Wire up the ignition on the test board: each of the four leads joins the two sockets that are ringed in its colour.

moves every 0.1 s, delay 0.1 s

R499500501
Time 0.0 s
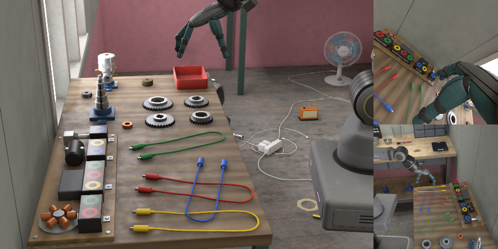C526 R510594534500600500400500510081t513490603i518589604m503590605e614554530

Rm500499500
Ri498500500m500484499
Ri496500500m500463488
Ri496500500m501452468
Ri497500500m502463463
Rm502483472
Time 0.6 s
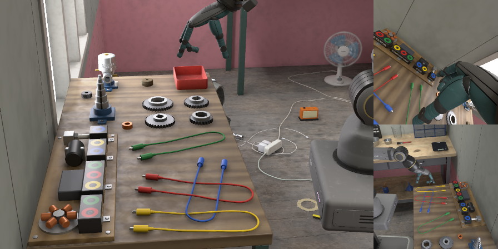C526 R510594534500600500400500510065t513490603i514589604m504546586e614554530

hold
Rm500498494
Rm500500496
R498503497500499500500t500506501i500495501
R495508491500498500500t500509500i499490498
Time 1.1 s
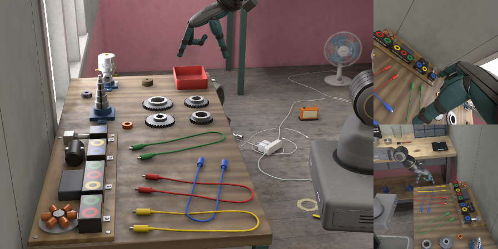C526 R510594534500600500400500510061t513490603i513589604m505536564e614554530

R490514484501494501500t500512495i500488494m500500499
R487519479503489502500t500513489i500487487
R486521476504483504500t500511487i500489488
R486522476504480504500t500511491i500490493
R486521476504478505500t501511495i501490498
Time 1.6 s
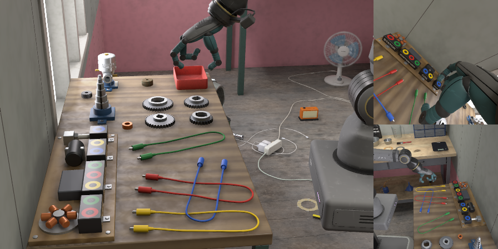C526 R506600527498600503400498498034t513507595i513570594m505537562e611553530

R486521477504478505500t501510498i501495500
R486521477504478505500t501505499i501495500
R486521476505478505500
R486522477505478505500
R487522477505478505500
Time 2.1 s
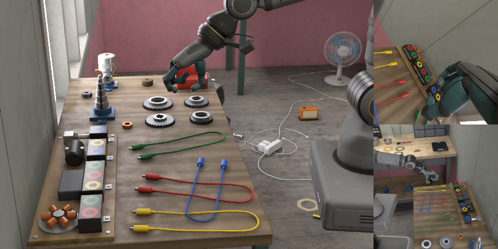C526 R499611515488599508408492461018t514518590i514560592m505537562e605553531

R487522477505478504500
R487521477505478504500t500501500
R486521477504478505500
R486522477504478505500
R487522478504477505500i500497499
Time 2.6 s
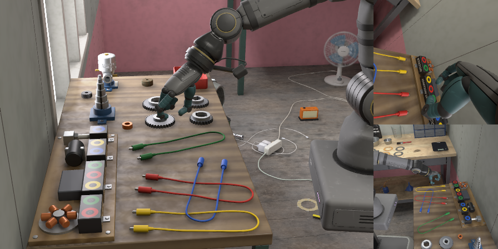C526 R494619506479597510425491435017t514519590i514560592m505537562e596554530

R488523478505477505500t500501500i500499500
R488522478505477505500
R487523478505478505500i500501500
R487523478504478505500
R488524479504478505500
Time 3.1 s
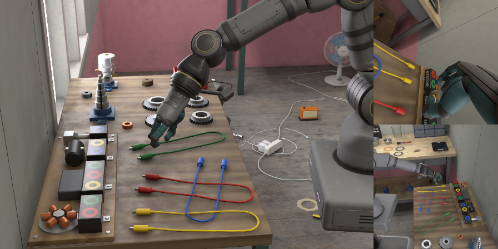C526 R487631495468595508455492411016t514520590i514559591m505537562e584557529

R489524480504478505500
R489525481505478505500
R490526481505478504500
R491527483505479504500
R492527486503482504500
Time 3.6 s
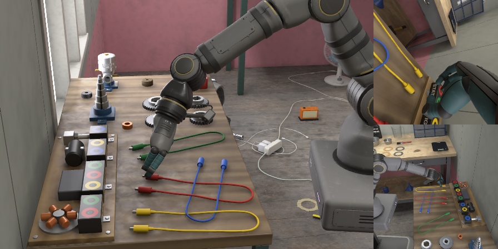C526 R482642485460592502487497401015t514520590i514559591m505537562e571564529

R494526491502488503500
R497519495501493502500
R499510498
R500503500
hold
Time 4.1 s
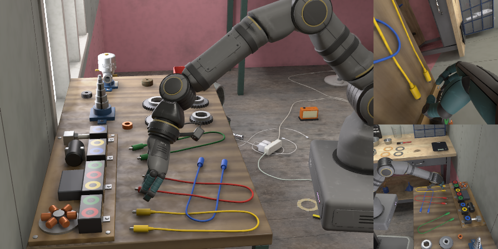C526 R480650482457590499502500400015t514520590i514559591m505537562e563570529

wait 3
R500499501
hold
hold
R499505502
R499512502500501501500
R499519502500501502500
R500522502500501503500
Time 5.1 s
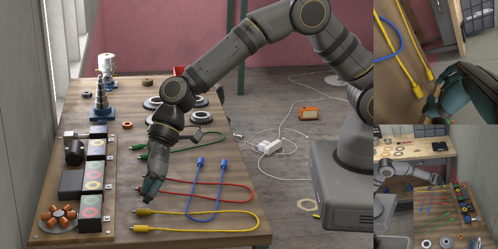C526 R480653482456590499502500400015t514520590i514559591m505537562e562570529

R500522502500501503500
R500519502t500503500i500497500
R500515501500501501500t500505500i500495500
R500510501
Ri500495500
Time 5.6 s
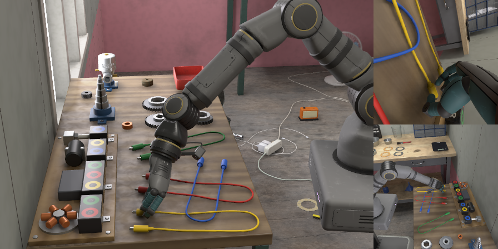C526 R480661482454589500500500400011t514523590i514556591m505537562e559573532

R500502500i501495500
Rt500501500
Rt501502500i501495500
R500499501t500503500i500495500
Ri500499500
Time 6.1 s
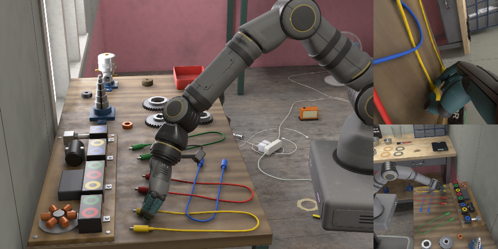C526 R480662482454589500500500400005t515526591i515550592m505537562e558574532

Rt500502498i500498498
Rt501506497i501494496m500500497
Rt501508495i502491494
R500498500i502491495
R500490501t501510495i502490495m500500497
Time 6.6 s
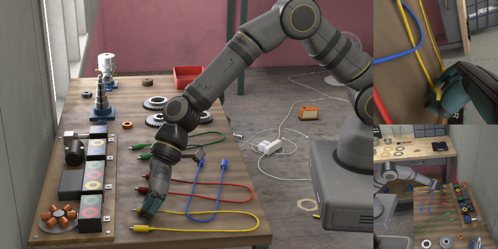C526 R480662482454589500500500400004t515527590i515549591m505537560e558574532

R499482501t501510496
R498476502498504499500m500500497
R498475503496508496500m500500497
R497476505493513494500
R496479505491516493500
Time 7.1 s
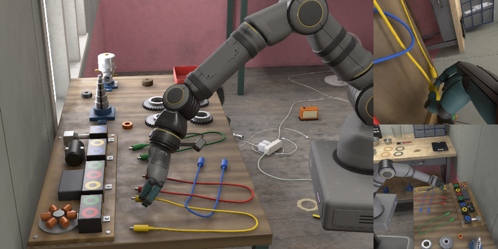C526 R479654483456590500494497400004t515527590i516549591m505537556e561571531

R495482505489519492500m500500498
R495483505489519492500
R495484506488519491500
R494484506488519492500
R493485507487518492500m500501499
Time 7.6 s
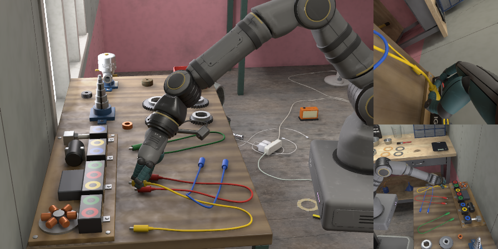C526 R477647485467594496466484408004t515527590i516549591m505537554e565568531

R493486507487518492500
R493487508487518492500
R493487508487518492500
R492487509486517492500
R491488510486517492500
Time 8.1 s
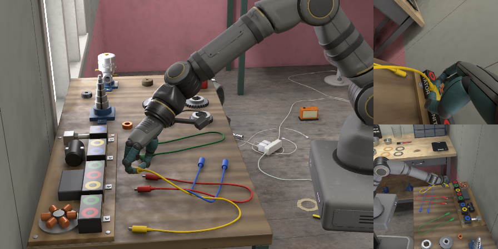C526 R475641487476596485439473425004t515527590i516549591m505538553e567566532

R490489510485517492500
R490490510485517493500
R490490510485516493500
R490491511484516493500
R489492511484516493500e499501501
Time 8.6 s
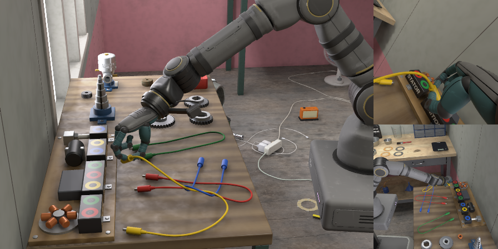C526 R470636491481593469420467450004t514527590i516549591m505538553e567566534

R489493511484516493500
R489493511484515493500
R489494511483515493500
R488495512482515493500
R488496512482514494500
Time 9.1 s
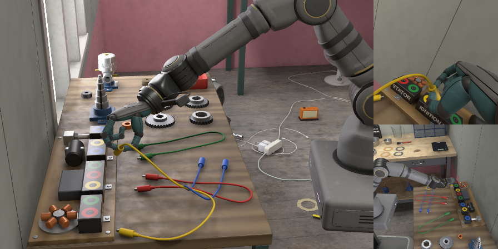C526 R466633495482585450408468479004t514527590i516549591m505538553e567567535

R488497511482514494500
R488498512482514494500
R487499511482514494500
R487501511482513494500
R486503509481513494500
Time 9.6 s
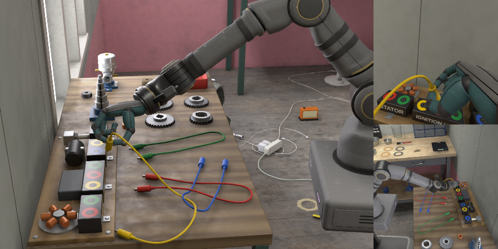C526 R461632499477572435404474505004t514527590i516549591m505538553e564569538

R486505508481512494500
R487507507480512495500
R488509505480512495500
R489512501481512495500
R490513498482511496500
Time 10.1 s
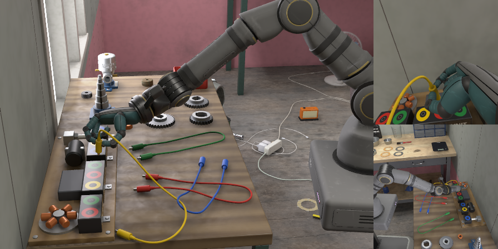C526 R454634502468551420406490531004t514527590i516549591m505538553e560573541

R492515495486508497500
R494516495490505498500
R496511496
hold
hold
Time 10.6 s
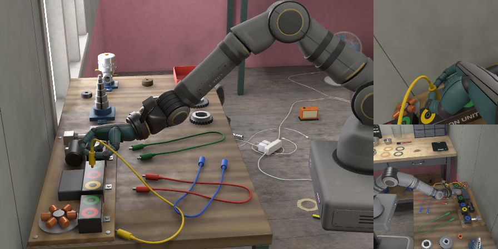C526 R451640500462538416409500541004t514527590i516549591m505538553e555578540

hold
hold
R502501496
R505502490
R506505485
R506506483
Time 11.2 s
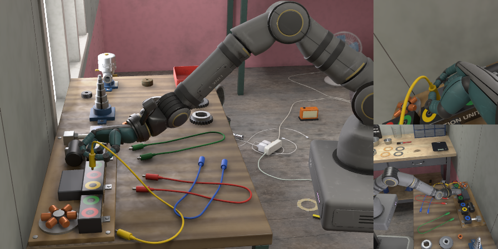C526 R451640498462538416409500541004t514527590i516549591m505538553e555578539

R504508485
R501508489
R499507495
R497505498
R497504499501500499500
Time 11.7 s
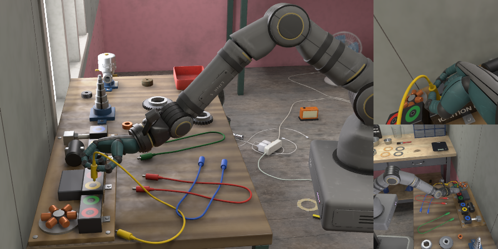C526 R453644492462538416409500541004t514527590i516549591m505538553e554579536

R497504499502500499500
R499504499503500498500
R500505499504500498500
hold
R501503499502500499500
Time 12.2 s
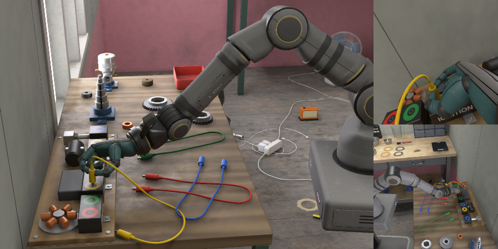C526 R452646492463541417409500541004t514527590i516549591m505538553e553580535

hold
hold
hold
hold
hold
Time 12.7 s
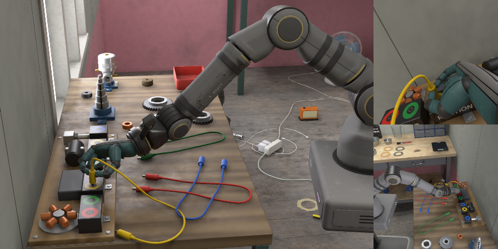C526 R452646491463543418409500541004t515527590i516549591m505538553e553580534

R500501501
R500501501497500500500t502518490i503484489m500500501
R500501502494500499500t504526481i506477480
R501502501494500499500t504529478i506475477
R501504501t505530477i507474476
R501506500m500500499
